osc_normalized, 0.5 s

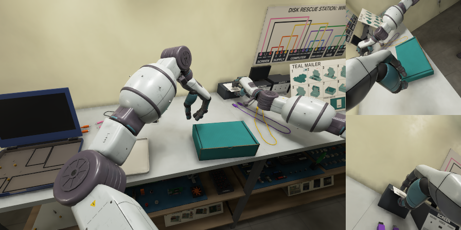R 1111 -258 86, 77 2 -64, 64 2 77, 25, tips 21 35 154, 30 80 154, 6 81 154. L 801 127 161, -2 21 -98, -6 98 21, 15, tips 21 -41 153, 30 -76 155, 6 -76 155. Base. Camera 249 325 586, 80 -16 -58, -21 -98 -2

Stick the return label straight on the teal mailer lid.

[0.000, 0.000, 0.000, 0.000, 0.000, 0.000, 0.79, -0.001, 0.043, -0.003, 0.000, -0.048, 0.000, 0.000, -0.033, 0.003, 0.000, 0.000, 0.000, 0.000, 0.000, 0.000, 0.75, 0.000, 0.000, 0.000, 0.000, 0.000, 0.000, 0.000, 0.000, 0.000, 0.000, 0.000, 0.000]
